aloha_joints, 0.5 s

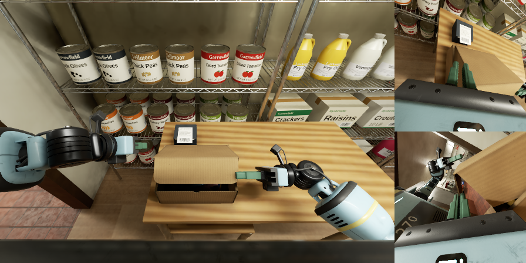R joints 20 47 -29 108 -45 58 -35, 350 -130 1013, -1 100 0, 59 1 -81, 2. L joints 84 65 -85 135 45 -56 79, 433 188 1053, 62 -35 -70, -16 -93 32, 11. Torso joints 511. Base. Head 0 44. Camera 103 0 1440, 72 0 -69, 0 -100 0
[1.465, 1.132, -1.481, 2.363, 0.788, -0.979, 1.377, 0.10, 0.346, 0.823, -0.511, 1.880, -0.778, 1.006, -0.606, 0.02, 0.511, 0.000, 0.000, 0.000, 0.001, 0.768]

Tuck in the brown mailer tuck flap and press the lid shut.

[1.515, 0.983, -1.454, 2.286, 1.072, -1.027, 1.327, 0.07, 0.300, 0.747, -0.460, 1.814, -0.846, 1.072, -0.940, 0.00, 0.511, 0.000, 0.000, 0.000, 0.001, 0.767]
